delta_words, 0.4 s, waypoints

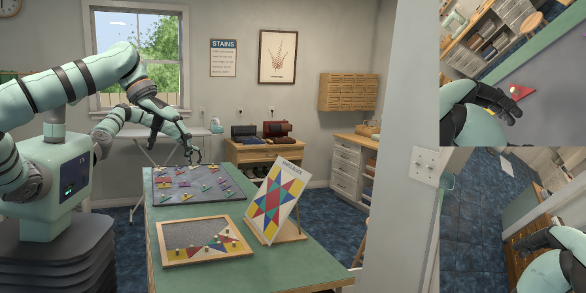R -108 160 655, 0 100 0, 91 0 -42, 81, tips 13 -10 103, 18 89 104, 3 90 105. L -131 478 1648, 1 100 0, -85 1 -53, 32, tips 12 -17 104, 20 -62 105, 6 -62 105. Base. Camera 1447, 0 23 97, 100 -1 0

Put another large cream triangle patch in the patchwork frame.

R right 0 L left 22 down 3 away 133 ccw 23 tipleft 1 open 1t500500500i500500500m500500500 B500500500
